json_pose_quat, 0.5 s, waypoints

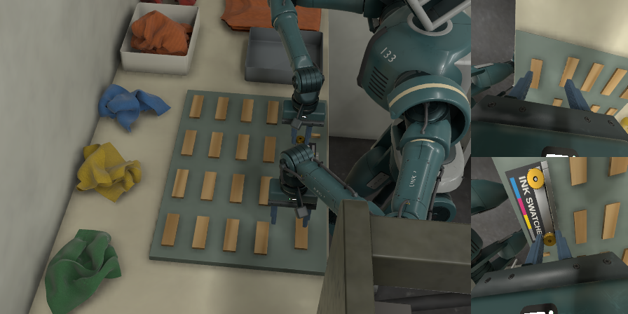R 288 -7 107, -1 -1 -100, 100 -5 -1, 24. L 325 288 124, 0 0 -100, 100 -7 0, 64. Base. Camera 439 1241 1334, 1 -69 -72, -100 -4 2
{"right": {"position": [0.288, -0.007, 0.107], "rotation": [0.000, 0.726, 0.688, -0.004], "gripper": 0.024}, "left": {"position": [0.325, 0.288, 0.124], "rotation": [0.000, -0.730, -0.683, -0.002], "gripper": 0.064}, "base": [0.000, 0.000, 0.000]}

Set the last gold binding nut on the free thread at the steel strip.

{"right": {"position": [0.289, -0.007, 0.094], "rotation": [-0.004, 0.729, 0.685, 0.000], "gripper": 0.019}, "left": {"position": [0.325, 0.288, 0.125], "rotation": [0.001, -0.727, -0.687, -0.003]}, "base": [-0.001, 0.000, 0.000]}
